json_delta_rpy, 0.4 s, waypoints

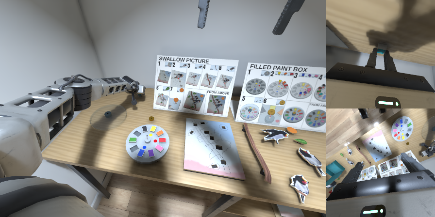R 402 29 475, 0 0 -100, 0 100 0, 110. L 674 466 26, 64 18 -74, -27 96 0, 21. Base. Head 25 42. Camera 116 35 509, 67 32 -67, 42 -91 0

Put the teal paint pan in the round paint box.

{"left": {"position": {"x": -5.8, "y": -3.2, "z": 45.9}, "rotation": {"roll": 0.1, "pitch": -0.1, "yaw": 2.0}, "grip": 0.00}}
